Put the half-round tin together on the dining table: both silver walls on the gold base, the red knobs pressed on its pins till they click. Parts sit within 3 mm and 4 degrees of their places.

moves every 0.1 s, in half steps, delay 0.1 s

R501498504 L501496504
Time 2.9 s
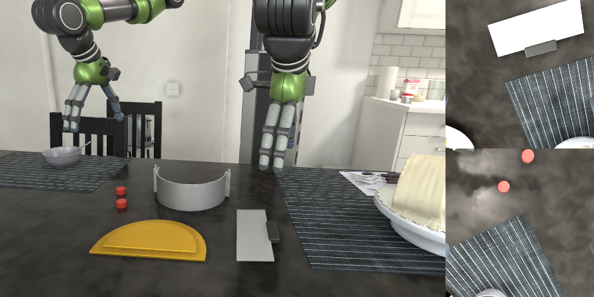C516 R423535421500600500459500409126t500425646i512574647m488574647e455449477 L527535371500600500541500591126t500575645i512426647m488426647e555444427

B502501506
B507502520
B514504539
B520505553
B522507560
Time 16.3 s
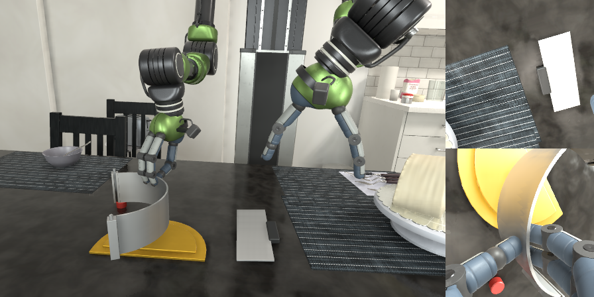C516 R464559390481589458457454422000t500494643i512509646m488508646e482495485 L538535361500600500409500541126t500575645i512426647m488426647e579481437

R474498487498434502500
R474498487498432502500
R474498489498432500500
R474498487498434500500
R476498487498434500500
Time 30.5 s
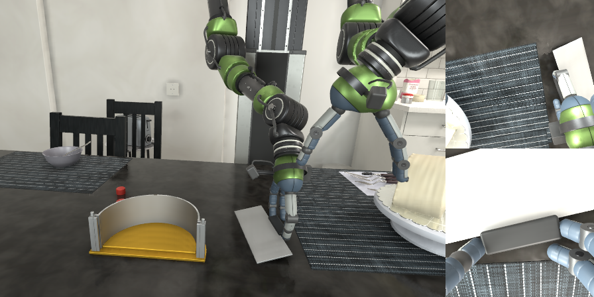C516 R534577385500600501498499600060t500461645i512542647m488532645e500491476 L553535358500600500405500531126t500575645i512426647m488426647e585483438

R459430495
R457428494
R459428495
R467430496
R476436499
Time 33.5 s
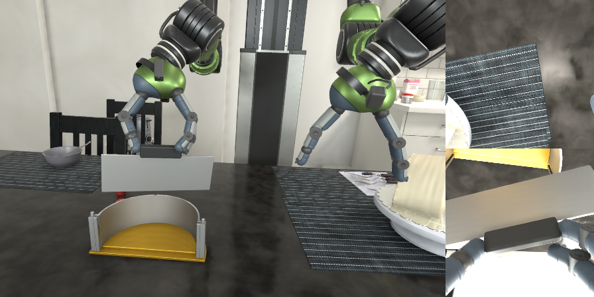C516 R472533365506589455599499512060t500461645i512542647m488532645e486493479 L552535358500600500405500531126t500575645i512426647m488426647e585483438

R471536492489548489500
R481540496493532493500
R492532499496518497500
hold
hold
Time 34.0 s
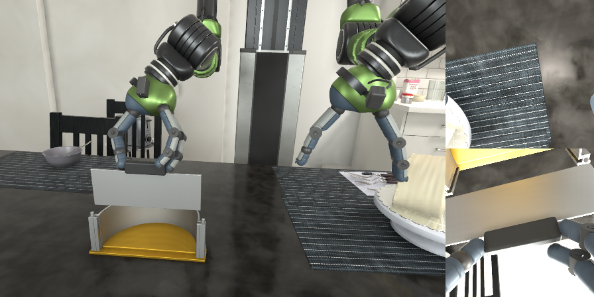C516 R467540363498586449598492484060t500461645i512542647m488532645e486492476 L552535358500600500405500531126t500575645i512426647m488426647e585483438

hold
hold
hold
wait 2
R503498504
hold
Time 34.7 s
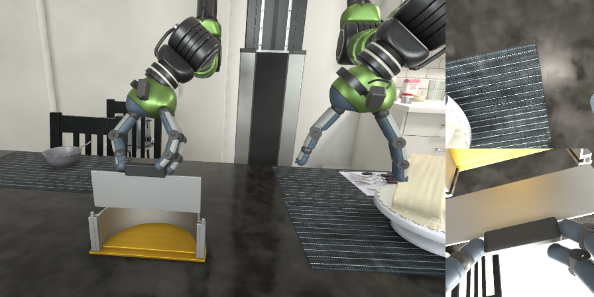C516 R467540363498586449598492484060t500461645i512542647m488532645e486492476 L552535358500600500405500531126t500575645i512426647m488426647e585483438

hold
hold
R498504498500500498500
R497514496
R497520494
R498526498
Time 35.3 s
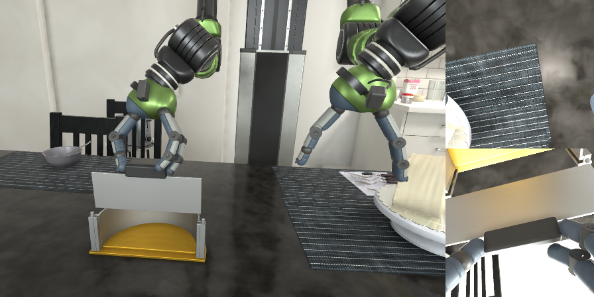C516 R467541363499586449598492484060t500461645i512542647m488532645e486492475 L552535358500600500405500531126t500575645i512426647m488426647e585483438

R498528502498500498500
R499534506496502499500
R501548508494500499500
R501560508494500501500
R501570508494500501500
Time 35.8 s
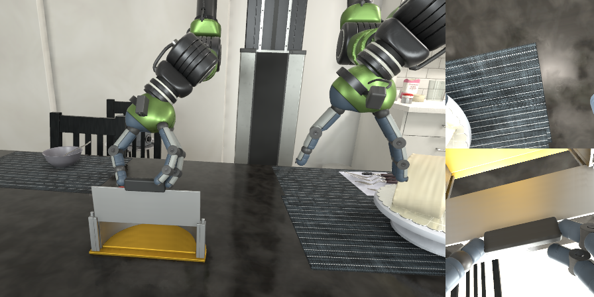C516 R467548363499585447598491484060t500461645i512542647m488532645e485492476 L552535358500600500405500531126t500575645i512426647m488426647e585483438

R501568506
R501556504
R500540502
R500522502
hold
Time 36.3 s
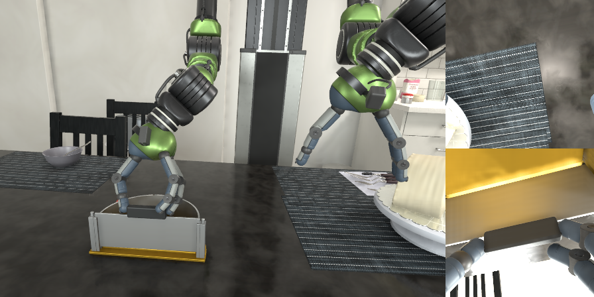C516 R467561363499584445598491484060t500461645i512542647m488532645e485492475 L552535358500600500405500531126t500575645i512426647m488426647e585483438

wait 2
R500500502
hold
Rt500504500i500494500
R500500502t500499500i500500501
Rt500498500i500501500m500502500
Rt500497500i500502500m500503500
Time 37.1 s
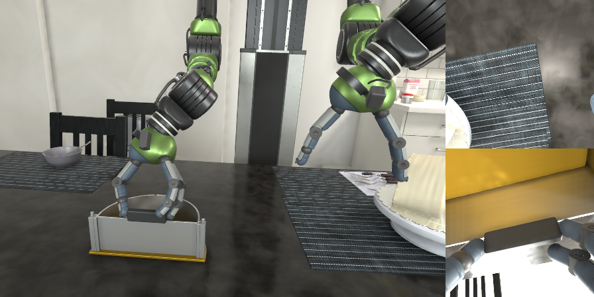C516 R467562363499584445598491484061t500460645i512544647m488532645e485491475 L552535358500600500405500531126t500575645i512426647m488426647e585483438

Rt500496500i500503499m500505500
Rt500492500i500508500m500513501
Rt500491500i500506500m500512501
Rt500492500i500502500
Rt500498500i500498500m500505500
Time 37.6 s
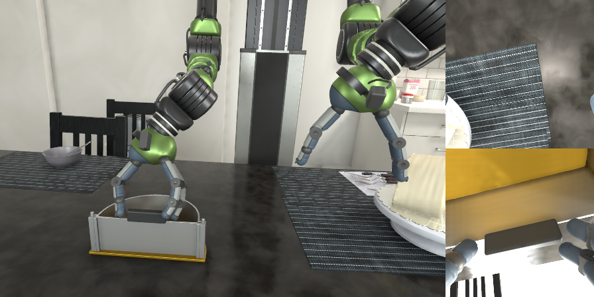C516 R467563363499584445598491484079t500451645i512550647m488545646e485491475 L552535358500600500405500531126t500575645i512426647m488426647e585483438

hold
R500488502
R500468502
R490452517506496501500t500509500i500492500m500491500
R472446544519490504500t500513500i500489499m500488500
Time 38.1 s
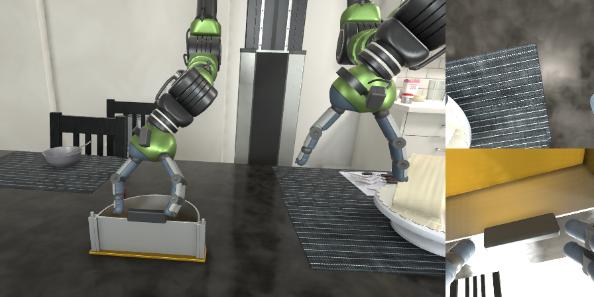C516 R467560363499584445598491484080t500450645i512548647m488548646e485492475 L552535358500600500405500531126t500575645i512426647m488426647e585483438

R451456575531484504500t500513500i500488500m500488500
R435472601539482505500t500512500i500488500m500488500
R425492619543480504500t500512500i500488500m500488500
R420508626545478506500t500505500i500497500m500496500
R420522626545478506500t500519495i500486497m500485497
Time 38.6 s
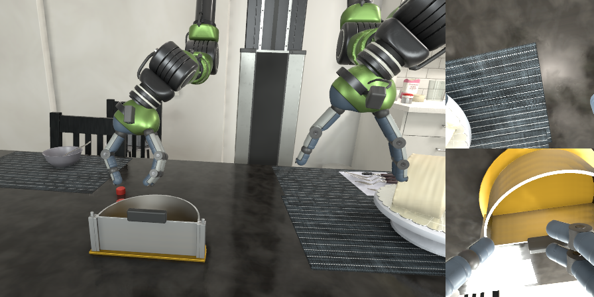C516 R456554381502594466600496494043t500470645i512531647m488530647e483494484 L552535358500600500405500531126t500575645i512426647m488426647e585483438

R422536623545478506500t500501500i500498500m500499500
R430554612541480507500t500516495i500486497m500487497
R444568592535482505500t500494502i500501501m500503501
R460576566527488505500i500502501
R479570537516492502500t500491503
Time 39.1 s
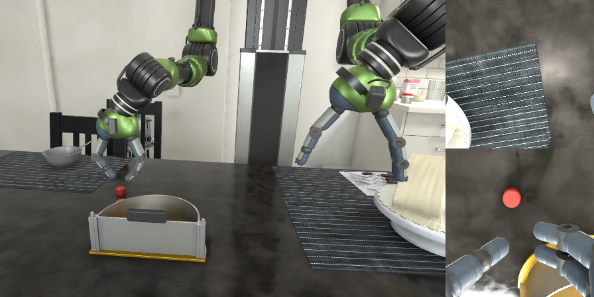C516 R441564404501600494600500508026t500479643i512522645m488522645e481496491 L552535358500600500405500531126t500575645i512426647m488426647e585483438

R490552515
R499528504
R500510502500500502500
hold
hold
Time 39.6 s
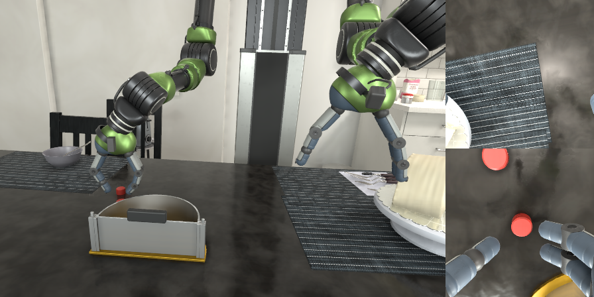C516 R439572407500600500599500510036t500473645i512526646m488526646e480496490 L552535358500600500405500531126t500575645i512426647m488426647e585483438

hold
R503520504
R503540504
R503550504
R502544502500500500500
R500528502
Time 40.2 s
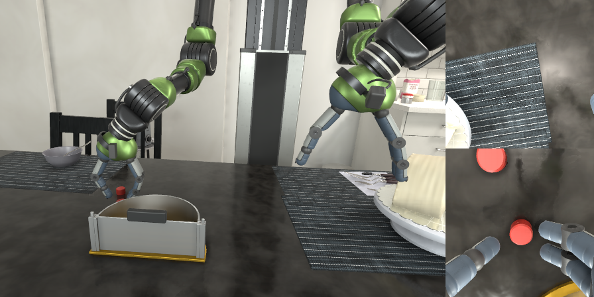C516 R440578408500600500599500510036t500473645i512526646m488526646e480495488 L552535358500600500405500531126t500575645i512426647m488426647e585483438

R500514502
hold
Rt500504500i500496500m500496500
Rt500505500i500495500
Rt500505500m500496500
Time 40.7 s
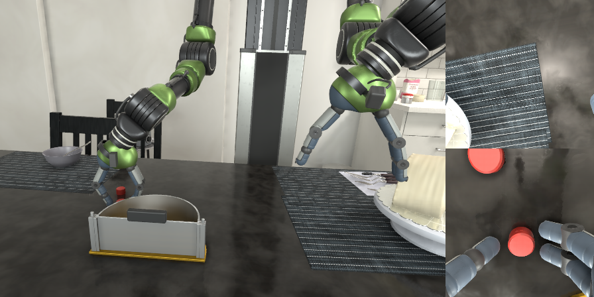C516 R440581408500600500599500510034t500474645i512525646m488525646e480495487 L552535358500600500405500531126t500575645i512426647m488426647e585483438

Rt500505500i500495500m500496500
Rt500505500i500495500m500496500
Rt500505500i500495500m500496500
Rt500505500i500495500m500496500
Rt500505500i500495500m500496500
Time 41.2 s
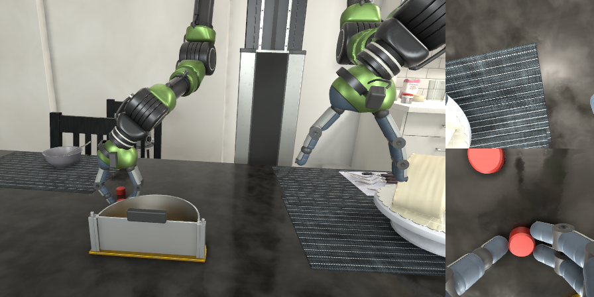C516 R440581407500600500599500510019t500482645i512517647m488518646e480495487 L552535358500600500405500531126t500575645i512426647m488426647e585483438

Rt500499500i500501500m500496500
Rt500503499i500497499m500499500
Rt500509496i500493497m500495498
Rt500515494i500489496m500492497
Rt500511496i500491497m500493497
